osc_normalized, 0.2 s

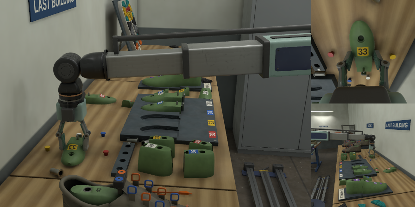R 863 66 30, 0 0 -100, 100 4 0, 54. Camera 547 1041 517, 8 -94 -34, -100 -9 2

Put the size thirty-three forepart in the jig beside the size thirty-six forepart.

[-0.040, -0.047, 0.075, 0.000, 0.000, 0.000, 0.08]
